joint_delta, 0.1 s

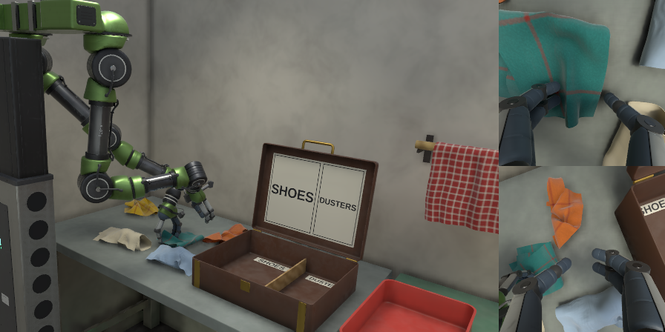R joints 27 -13 111 44 -84 70, 457 -312 932, 42 -12 -90, -26 -97 0, 30, tips 0 -24 146, 12 23 147, -12 23 147. L joints -41 37 25 25 -94 35, 424 -137 806, 0 -2 -100, -100 -1 0, 64, tips 0 42 146, 12 -40 147, -12 -39 147. Torso joints 757. Base. Camera -783 -1378 1532, 80 56 -23, 58 -81 5

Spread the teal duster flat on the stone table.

R500500501500500500501t500500500i500501500m500501500 L527400722537407518484t500493500i500507500m500506500 B500500500
